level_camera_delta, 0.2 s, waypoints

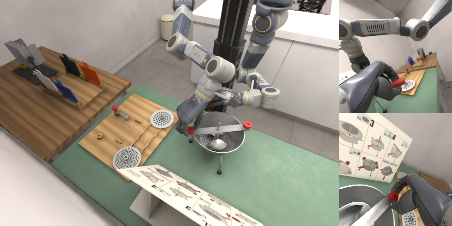R 48 538 377, 0 100 0, -85 0 -52, 22, tips 15 28 124, 24 65 125, 6 66 125, -10 42 57, -22 41 51. L 144 567 554, -70 66 25, 70 70 11, 17, tips 16 -31 124, 21 -63 126, 5 -63 125, -13 -62 122, -27 -61 109. Base. Camera 710, -4 76 65, 100 5 0

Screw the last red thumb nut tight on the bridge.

R500500500500500500485t501507499i499496499m500497499r500500500l500500500 L500500500500500500485t501489497i500506498m499504498r501503499l500501500 B500500500
